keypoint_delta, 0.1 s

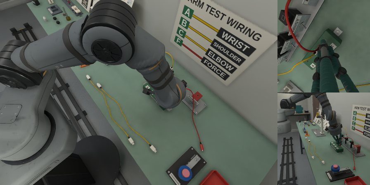R 152 627 316, 19 90 38, 49 25 -84, 15. Base. Camera 706, 1 87 49, 100 -1 0

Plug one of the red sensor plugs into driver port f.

R500506500507504487493496513 B500500500
